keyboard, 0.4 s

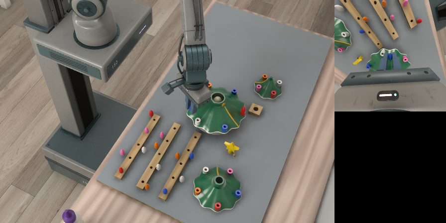R 76 1036 758, 0 100 0, -57 0 82, 13. Base. Camera 1155, 0 81 58, 100 0 0

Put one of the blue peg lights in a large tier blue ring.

> d46 r33 w38 q16 x3
